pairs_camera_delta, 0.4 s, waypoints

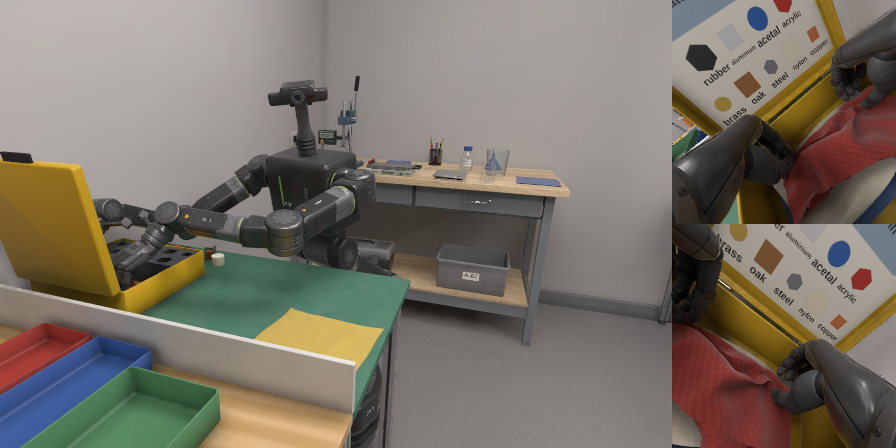R -702 158 1122, -10 99 6, -31 3 -95, 20, tips 15 30 124, 21 64 125, 4 64 125, -13 64 122, -28 67 110. L -547 168 1069, -24 95 21, 56 -4 83, 0, tips 15 -41 123, 21 -54 126, 4 -52 124, -12 -47 122, -28 -49 109. Base. Camera 1307, 2 -96 -29

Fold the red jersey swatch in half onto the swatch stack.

R: position x=+1 y=+2 z=+4 rotation rx=+6.5 ry=+0.8 rz=-2.1 grip=-5 thumb thumb_x=+0 thumb_y=+6 thumb_z=-1 index index_x=+0 index_y=-3 index_z=+0 middle middle_x=+0 middle_y=-2 middle_z=+0 ring ring_x=+0 ring_y=-6 ring_z=+0 little little_x=+0 little_y=-7 little_z=+0 | L: position x=+0 y=+0 z=+0 thumb thumb_x=+2 thumb_y=-17 thumb_z=-7 index index_x=-1 index_y=+13 index_z=-5 middle middle_x=+0 middle_y=+3 middle_z=-1 ring ring_x=+0 ring_y=+0 ring_z=+0 little little_x=+0 little_y=+0 little_z=+0 | base forward=+0 left=+0 turn_left=+0.0
